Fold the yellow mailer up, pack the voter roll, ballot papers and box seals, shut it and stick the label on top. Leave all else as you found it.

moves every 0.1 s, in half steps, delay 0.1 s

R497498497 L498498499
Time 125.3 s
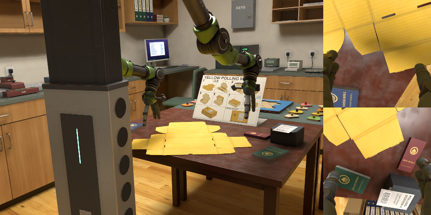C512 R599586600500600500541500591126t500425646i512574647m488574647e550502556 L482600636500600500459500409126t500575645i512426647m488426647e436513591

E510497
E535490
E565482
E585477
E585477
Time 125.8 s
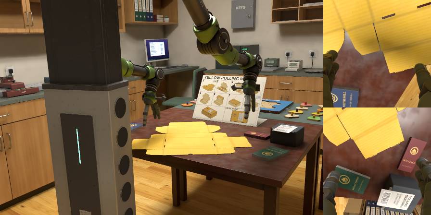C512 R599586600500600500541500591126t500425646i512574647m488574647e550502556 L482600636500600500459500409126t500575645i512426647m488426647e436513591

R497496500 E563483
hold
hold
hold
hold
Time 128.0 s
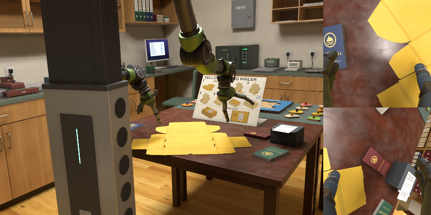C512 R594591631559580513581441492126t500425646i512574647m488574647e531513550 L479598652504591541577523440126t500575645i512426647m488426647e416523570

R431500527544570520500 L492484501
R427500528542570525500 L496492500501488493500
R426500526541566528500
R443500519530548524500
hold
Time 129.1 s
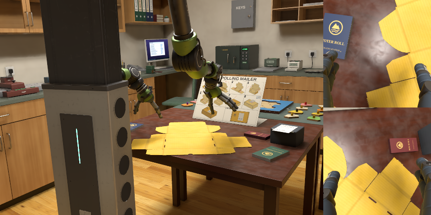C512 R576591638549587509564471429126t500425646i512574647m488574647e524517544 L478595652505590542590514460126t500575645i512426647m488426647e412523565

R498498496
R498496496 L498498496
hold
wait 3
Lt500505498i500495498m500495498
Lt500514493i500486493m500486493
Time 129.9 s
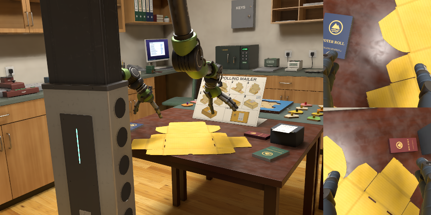C512 R576591638549587509564471429126t500425646i512574647m488574647e524517544 L478595652505590542590514460126t500575645i512426647m488426647e412523565

Lt500522485i500477486m500477486
Lt500522483i500477484m500477484
Lt500516488i500484488m500484488
Lt500508493
Li500496497m500496497
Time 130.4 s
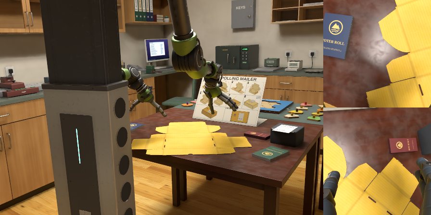C512 R576591638549587509564471429126t500425646i512574647m488574647e524517544 L478595652505590542590514460126t500602628i512400630m488400630e412523565

hold
hold
Rt500495498i500505498m500505498
Rt500486492i500515492m500515492
Rt500477485i500523486m500523486
Rt500477483i500523484m500523484
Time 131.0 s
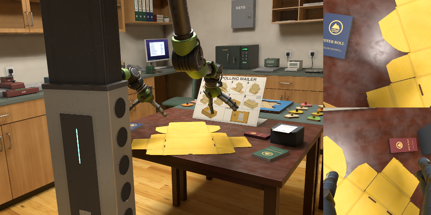C512 R576591638549587509564471429126t500420643i512578645m488578645e524517544 L478595652505590542590514460126t500600629i512397628m488397628e412523565

Ri500516488m500516488
Ri500509493m500509493
hold
hold
B500500499
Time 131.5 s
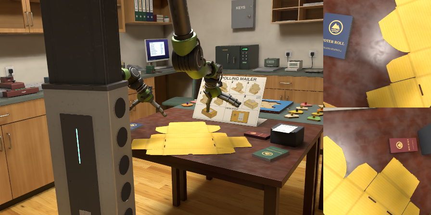C512 R576591638549587509564471429126t500399629i512602629m488602629e524517544 L478595652505590542590514460126t500600629i512397628m488397628e412523565

B499496489
B496489472
B494484456
B494482451
B495484457
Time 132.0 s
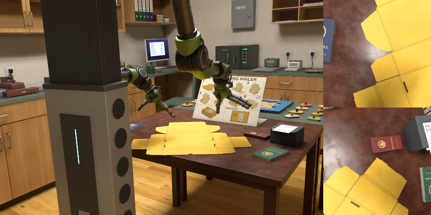C512 R586590626550586505559470425126t500399629i512603628m488603628e528517536 L489595648509591541587513453126t500600629i512397628m488397628e419523564

B496489473
hold
hold
R490496507
hold
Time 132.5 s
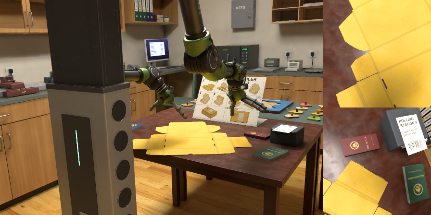C512 R599591610550587501553471420126t500399629i512603628m488603628e533517526 L505595639512590541583514446126t500600629i512397628m488397628e427523563

hold
hold
hold
hold
hold
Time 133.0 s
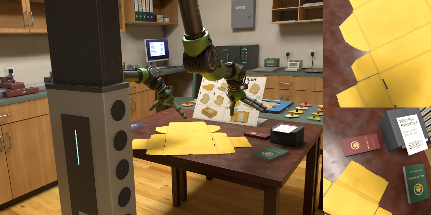C512 R600591610550587501553471420126t500399629i512603628m488603628e533517526 L505595639512590541583514446126t500600629i512397628m488397628e426523564

hold
hold
hold
hold
hold
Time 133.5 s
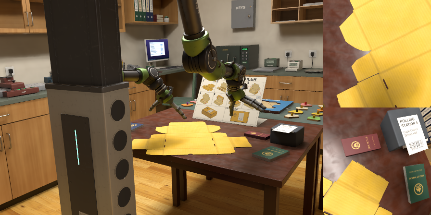C512 R600591610550587501553471420126t500399629i512603628m488603628e533517526 L505595640512590541583514446126t500600629i512397628m488397628e426523564

R499508498e502508503 L499508498e501508502
R499524498e502524503 L499524498e502524503
R497542499e502540503 L497544499e502542503
R499556498e502550503 L499558498e502552503
R499562498e503554505 L499562498e502556503
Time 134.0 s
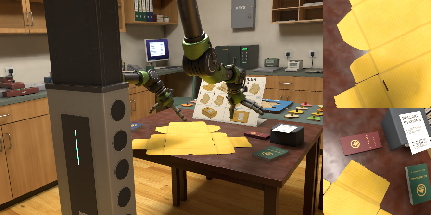C512 R600595610550587501552471420126t500399629i512603628m488603628e533520526 L505599640512590541583514446126t500600629i512397628m488397628e426526564

R499558498e502556503 L499558498e502556503
R499544498e500554500 L499544498e501554502
hold
R499510498
hold
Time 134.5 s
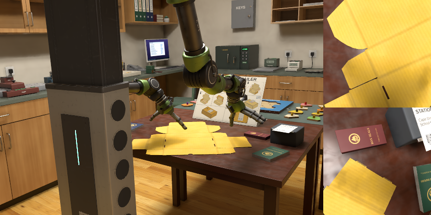C512 R600605610550587501553471420126t500399629i512603628m488603628e533530526 L505609640512590541583514446126t500600629i512397628m488397628e426537564

hold
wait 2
R499524503 L502526503
R501550504 L503550505
R499566503 L502564506
R498566501 L499564503
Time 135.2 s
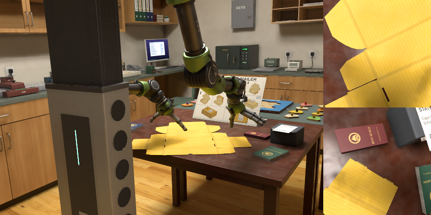C512 R600608610550587501552471420126t500399629i512603628m488603628e534530527 L505612640512590541583514446126t500600629i512397628m488397628e427537565

R498554501 L500556500
R496540498 L499546498
R492522488 L498530497
R487510477 Lt500503498
R486506468t500497498
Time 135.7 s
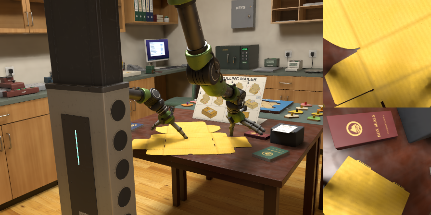C512 R600618611550587501552471420126t500399629i512603628m488603628e536528531 L505622641513590541583513446126t500601629i512397628m488397628e430537568

R489504462500502500500 L498510497t500503498
R493502452500504500500t500498498
R492502443499508498500
R487502429497508499500 Lt500498502
R482502421497510499500 Lt500497502
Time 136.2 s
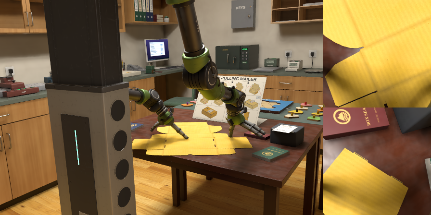C512 R598619604550587501551472418126t500397626i512603628m488603628e532532524 L505623641514591540583511446126t500607624i512397628m488397628e430537568

R479502416497510499500
R476502415497510499500 Lt500494504
R471502416497510499500 Lt500496503
R468502418497510499500 Lt500497502
R466502422497510499500
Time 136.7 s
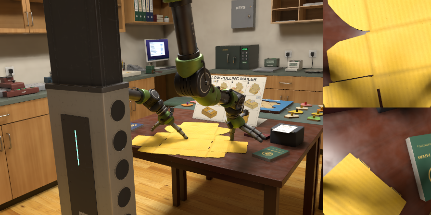C512 R594618589549587498544472415126t500397627i512603628m488603628e524536511 L506623640514591540583511445126t500602628i512397628m488397628e430537568

R468500433497508499500t500498498 Lt500499500
R479496454
R495488477 L496504501t500500499
R513478501496486501500 L497492502t500501499
R528468520494468502500 L494480499t500502498
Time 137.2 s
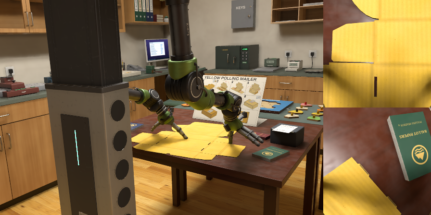C512 R589618577549587495540472412126t500397627i512603628m488603628e517537502 L505622640515591539583510445126t500600629i512397628m488397628e430537568

R538460533493456504500t500499499 L486476483501498502500
R540456536493450504500 L476478463497500495500t500503497
R543454536494448506500t500499500 L465484446492500488500t500503498
R539458534494450506500 L463486443491500487500
R528468525496464505500 L472490456493500490500
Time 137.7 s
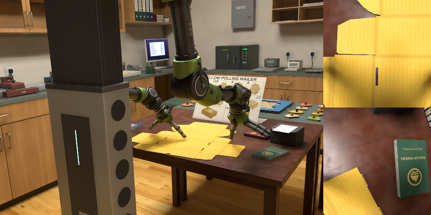C512 R595612582548588502559470425126t500397627i512603628m488603628e522537507 L503620637514591539583510445126t500600629i512397628m488397628e426537563

R517482515t500501500
hold
R501498502500496500500
hold
hold
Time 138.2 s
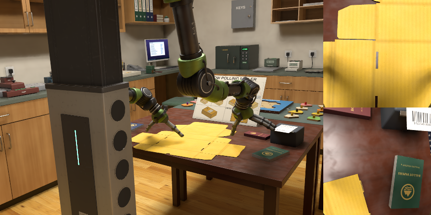C512 R600608586544589510573470439126t500398628i512603628m488603628e527536511 L499618631519591536583504445126t500603627i512397628m488397628e421538558

hold
R506498513500494500500 L494498487502492499500
R513500523500488500500 L492502477502486499500
R514510525500488500500 L492518477
R507524514 L496534486500492500500
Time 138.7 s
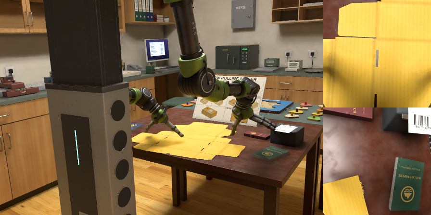C512 R601608588544589511575470441126t500399628i512603628m488603628e529535512 L499618629518591537585504448126t500603627i512397628m488397628e420538557

R502536506 L497546492
R498538501 L499548498
R497528499 L499534498
R499514498
R499506498
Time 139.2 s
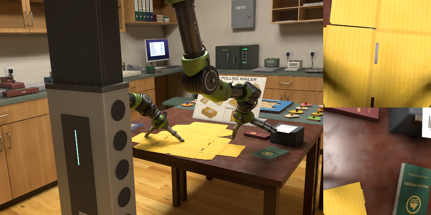C512 R602613590544589512577470444126t500399628i512603628m488603628e532534515 L499625628518591537587503451126t500604625i512397628m488397628e421538557

Lm500502501
Lt500498502
Lt500497502m500502502
Lm500502501
hold
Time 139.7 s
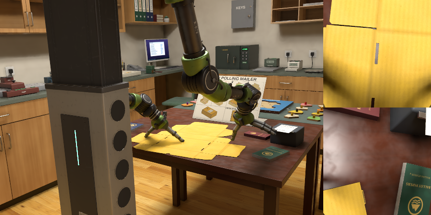C512 R601614590544589513577470444126t500399628i512603628m488603628e532534515 L499625628518591537587503451126t500605625i512397628m488397628e421538558

R498508501 L496520498t500498502m500503502
R494526502 L496530498
R491534504 L496534498m500503502
R486528507
R485514510 Lt500496503m500504503
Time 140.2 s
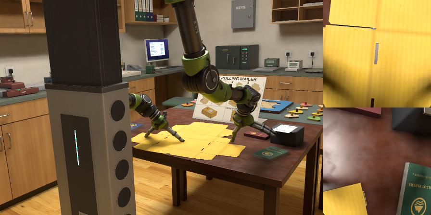C512 R601617590544589513577470444126t500399628i512603628m488603628e532534516 L499625628518591537587503451126t500605625i512397628m488396627e421537558

R485504510 Lt500495504
R488494508t500497498
R490478507t500496497 Lm500505504
R488460508t500495496 Lt500496503m500506504
R483446511t500494494 Lm500507505
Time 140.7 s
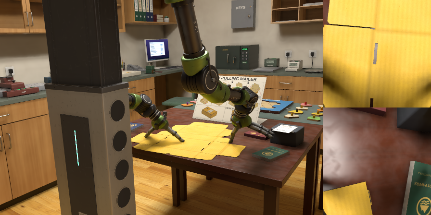C512 R599617591544589513577471443126t500401630i512603628m488603628e532534516 L499625628519591537587502450126t500603626i512397628m488395626e422538558

R477438515t500493493
R468438521t500491492 Lm500508506
R457442526t500490491
R447450532t500489490 Lm500509506
R442460536
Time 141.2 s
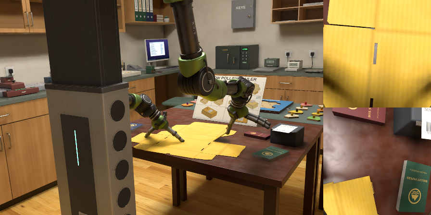C512 R595606593544589513577470444126t500397627i512603628m488603628e528535513 L499625628519591537587502450126t500603627i512397628m488395627e422538558

R437470539 Lm500510507
R434482541t500499498
R434496541t500501500
R436514542502498503500t500501500 Lt500496503m500510507
R444534542507494510500t500498497
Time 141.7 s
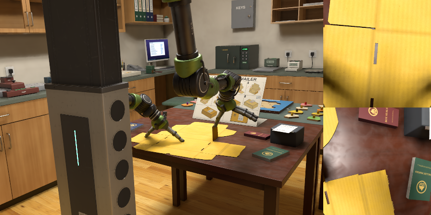C512 R582600600544589513577470444126t500397626i512603628m488603628e524536513 L499625628519591537587502450126t500603626i512397628m488396627e422538558

R448548541506494513500t500495495 Lm500511507
R450554540
R451556534t500493493
R456558528t500493493 Lm500511507
R467556522t500493493 Lm500512507
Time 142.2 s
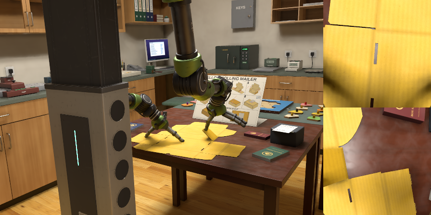C512 R571608608539591516580476445126t500399628i512603628m488603628e524535516 L499625628519591537587502450126t500603626i512397628m488397628e422538558

R478552514t500492492
R489538509t500492492 Lt500495504m500512507
R496524505t500492492
Rt500491492
R499510503500500500500
